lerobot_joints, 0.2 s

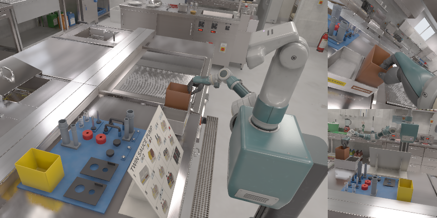R joints 139 134 -112 87 94 -58 -43, 300 -663 194, 36 -3 -93, 92 -13 36, 0, tips 14 41 123, 24 51 125, 6 53 125, -10 43 56, -22 42 51. Torso joints 850. Base. Camera 215 557 892, 16 -81 -57, -97 -24 8
{"j1.pos": 139.0, "j2.pos": 134.2, "j3.pos": -111.7, "j4.pos": 87.3, "j5.pos": 94.0, "j6.pos": -57.9, "j7.pos": -43.4, "grip.pos": 0, "thumb_x.pos": 14.4, "thumb_y.pos": 41.4, "thumb_z.pos": 122.9, "index_x.pos": 24.0, "index_y.pos": 51.4, "index_z.pos": 125.4, "middle_x.pos": 6.4, "middle_y.pos": 53.4, "middle_z.pos": 125.0, "ring_x.pos": -10.2, "ring_y.pos": 42.8, "ring_z.pos": 55.6, "little_x.pos": -21.9, "little_y.pos": 41.7, "little_z.pos": 50.7, "t1.pos": 849.9, "forward.pos": 0.0, "left.pos": 0.0, "turn_left.pos": 0.0}

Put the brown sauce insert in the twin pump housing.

{"j1.pos": 139.0, "j2.pos": 134.2, "j3.pos": -111.6, "j4.pos": 87.4, "j5.pos": 94.1, "j6.pos": -57.9, "j7.pos": -43.4, "grip.pos": 0, "thumb_x.pos": 24.4, "thumb_y.pos": 85.4, "thumb_z.pos": 91.9, "index_x.pos": 15.8, "index_y.pos": 24.3, "index_z.pos": 109.5, "middle_x.pos": 3.5, "middle_y.pos": 27.0, "middle_z.pos": 105.5, "ring_x.pos": -10.3, "ring_y.pos": 43.0, "ring_z.pos": 55.3, "little_x.pos": -21.5, "little_y.pos": 41.7, "little_z.pos": 50.7, "t1.pos": 850.0, "forward.pos": 0.0, "left.pos": 0.2, "turn_left.pos": 0.0}
